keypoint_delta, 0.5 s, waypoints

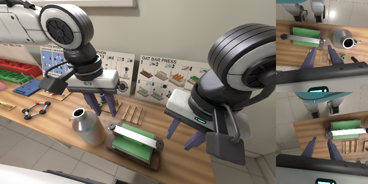R 126 303 109, -1 100 1, -83 -1 56, 45. L -118 287 199, 1 100 1, -100 1 7, 46. Base. Head 12 43. Camera 502, 0 68 73, 100 0 0

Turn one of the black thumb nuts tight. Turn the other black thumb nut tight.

R525470491502499499502500499 L501457500498500498498500498
